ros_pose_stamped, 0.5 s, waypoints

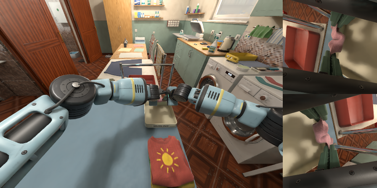R 682 -169 907, 64 16 -75, 76 -1 65, 3. L 680 -88 908, 64 -17 -74, -75 1 -66, 3. Base. Head 0 39. Camera 188 0 1349, 78 0 -63, 0 -100 0
right_pose: {position: {x: 0.6816, y: -0.1687, z: 0.9071}, orientation: {x: 0.646, y: 0.678, z: 0.297, w: 0.189}}
right_gripper: {position: 0.0026}
left_pose: {position: {x: 0.6804, y: -0.0881, z: 0.9076}, orientation: {x: -0.635, y: 0.685, z: -0.302, w: 0.191}}
left_gripper: {position: 0.0025}
base: {forward: 0.0000, left: 0.0000, turn_left: 0.000}
head: {pan: -0.001, tilt: 0.682}

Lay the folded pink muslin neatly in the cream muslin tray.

right_pose: {position: {x: 0.6043, y: -0.1694, z: 0.8731}, orientation: {x: 0.655, y: 0.684, z: 0.274, w: 0.168}}
right_gripper: {position: 0.0000}
left_pose: {position: {x: 0.6033, y: -0.0880, z: 0.8743}, orientation: {x: -0.645, y: 0.692, z: -0.279, w: 0.166}}
left_gripper: {position: 0.0000}
base: {forward: -0.0002, left: 0.0000, turn_left: 0.000}
head: {pan: -0.001, tilt: 0.684}
